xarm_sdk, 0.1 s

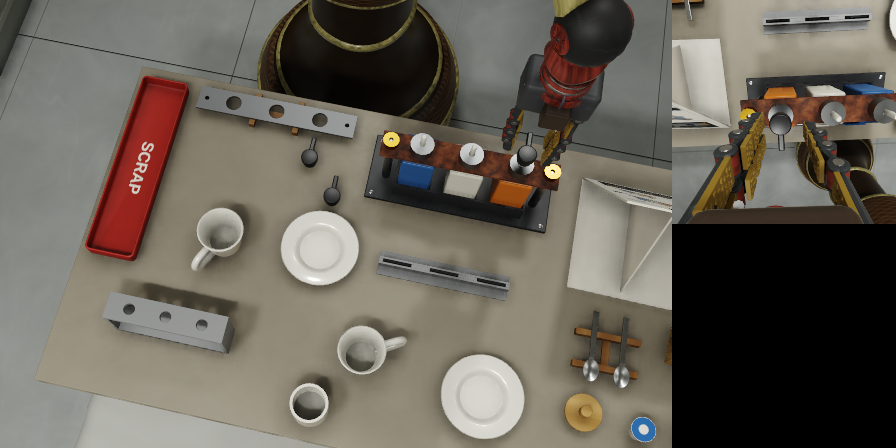R 402 531 213, 0 0 -100, 38 -93 1, 43. Camera 965 582 1221, -29 -19 -94, -57 82 0
arm.set_servo_cartesian([402.4, 530.5, 213.2, 179.7, -0.1, 22.1])
arm.set_gripper_position(275)

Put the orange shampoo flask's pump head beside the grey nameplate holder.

arm.set_servo_cartesian([401.3, 533.6, 196.3, 180.1, -0.1, 22.1])
